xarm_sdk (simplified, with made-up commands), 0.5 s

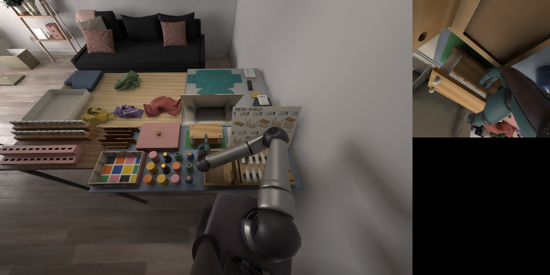R 437 359 107, 92 39 4, 3 1 -100, 65, tips 15 4 125, 24 84 125, 6 84 125, -10 40 66, -21 39 59. Camera 7 182 867, 49 20 -84, 38 -92 0
arm.set_servo_cartesian([437.3, 359.4, 106.7, -87.9, -0.2, -66.9])
arm.set_gripper_position(574)
arm.move_thumb(14.9, 4.0, 125.1)
arm.move_index(23.6, 83.8, 125.2)
arm.move_middle(6.0, 83.7, 125.2)
arm.move_ring(-10.0, 40.2, 65.8)
arm.move_little(-21.5, 39.5, 59.3)

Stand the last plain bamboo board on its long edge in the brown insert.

arm.set_servo_cartesian([454.9, 367.2, 102.7, -88.0, -0.1, -66.8])
arm.set_gripper_position(297)
arm.move_thumb(14.8, 21.2, 124.3)
arm.move_index(23.7, 66.9, 125.5)
arm.move_middle(6.0, 67.7, 125.3)
arm.move_ring(-10.0, 40.2, 65.4)
arm.move_little(-21.2, 39.5, 59.0)
